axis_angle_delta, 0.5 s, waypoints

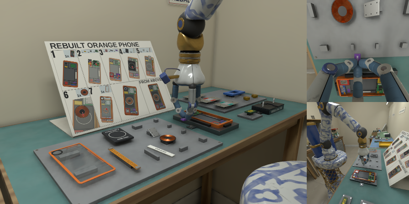R 493 50 52, 0 0 -100, 95 -32 0, 2, tips 0 -10 147, 8 6 147, -7 4 146. Camera -64 429 265, 87 -42 -26, -43 -90 0

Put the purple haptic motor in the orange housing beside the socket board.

position: 0.0 -10.7 0.1; rotation: -0.04 0.05 1.00 7.5; gripper: 0.0; thumb: 0.0 0.6 -0.3; index: -0.8 -0.6 -0.5; middle: 0.5 -0.2 -0.3
